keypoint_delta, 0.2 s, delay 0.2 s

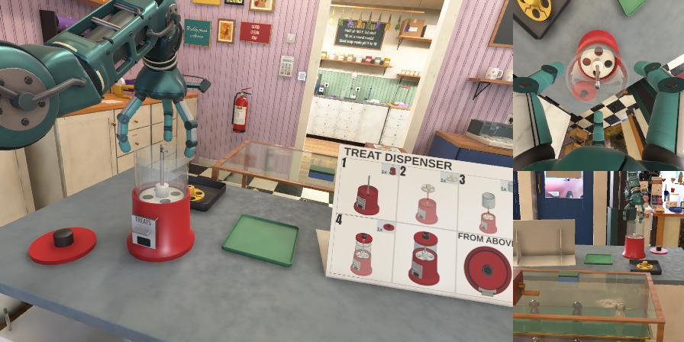R -177 168 552, 0 100 0, 10 0 -99, 117, tips 0 -65 153, 58 34 153, -58 34 153. Base. Camera 410, 4 35 94, 99 -12 0

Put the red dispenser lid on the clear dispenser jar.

R444463485488500468510500533t500509499i483490500m517490500 B500500500
